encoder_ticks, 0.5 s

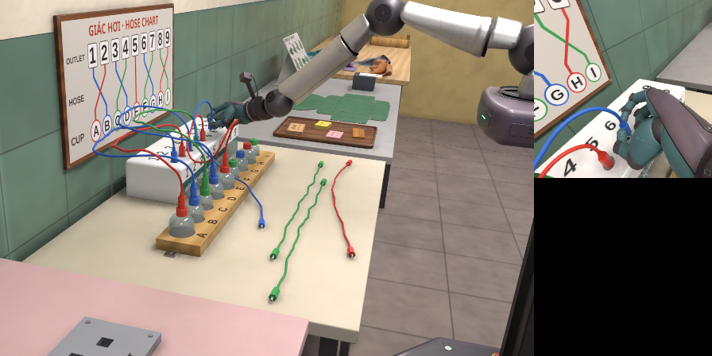R joints 9 82 10 53 36 -28 26, 866 -95 134, 77 27 -58, 39 -92 9, 2, tips 17 34 106, 22 57 108, 7 46 62, -10 44 55, -22 43 50. Torso joints 796. Base. Camera 368 1385 566, 19 -92 -35, -97 -23 6
2155,2986,2157,2649,2461,1733,2347,2,17,34,106,22,57,108,7,46,62,-10,44,55,-22,43,50,796,0,0,2048

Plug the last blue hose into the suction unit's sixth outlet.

2133,2977,2144,2608,2798,1783,2130,0,19,43,103,21,47,101,7,45,63,-10,43,56,-21,42,51,796,0,0,2048
